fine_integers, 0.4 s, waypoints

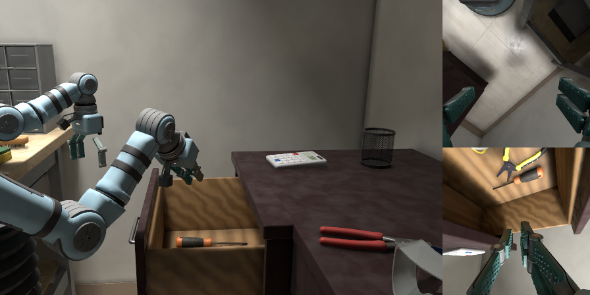R 609 -160 248, 71 24 -66, -32 95 0, 14. L 552 212 218, 0 0 -100, 0 100 0, 120. Camera -46 -790 554, 74 62 -25, 64 -77 1
60887,-15981,24788,-3668,22746,1704,1400,55241,21233,21763,-12,-31395,5,11999

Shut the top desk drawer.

53115,-16105,25957,-4955,20454,2889,999,55234,21206,21788,-12,-31407,-14,12000
